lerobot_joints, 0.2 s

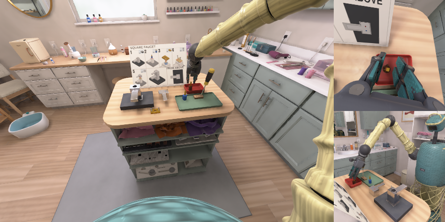R joints 143 16 21 96 119 35 57, 891 -226 88, 49 -7 -87, -16 -99 -1, 30. Torso joints 503. Base. Camera 132 -35 463, 76 -2 -65, -4 -100 -2
{"j1.pos": 143.1, "j2.pos": 15.6, "j3.pos": 20.7, "j4.pos": 95.9, "j5.pos": 118.9, "j6.pos": 35.3, "j7.pos": 57.4, "grip.pos": 27, "t1.pos": 503.5, "forward.pos": 0.0, "left.pos": 0.0, "turn_left.pos": 0.0}

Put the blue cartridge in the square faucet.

{"j1.pos": 144.5, "j2.pos": 17.9, "j3.pos": 23.3, "j4.pos": 96.4, "j5.pos": 120.5, "j6.pos": 37.1, "j7.pos": 50.3, "grip.pos": 36, "t1.pos": 502.5, "forward.pos": 0.2, "left.pos": 0.0, "turn_left.pos": 0.0}
